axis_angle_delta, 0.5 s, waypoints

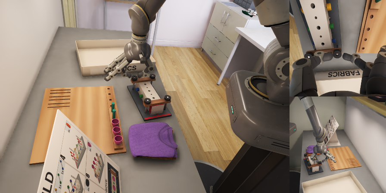R 523 -171 86, 0 0 -100, 91 42 0, 27, tips 0 -26 158, 30 124 157, 0 24 161, -30 124 157. Camera 367 574 588, 10 -77 -62, -96 -23 14

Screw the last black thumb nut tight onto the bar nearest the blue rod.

position: 0.0 0.0 0.0; rotation: 0.00 0.00 1.00 60.8; thumb: 0.0 -0.1 0.0; index: 0.0 0.2 -0.1; middle: 0.0 0.0 0.0; ring: 0.0 0.0 0.0
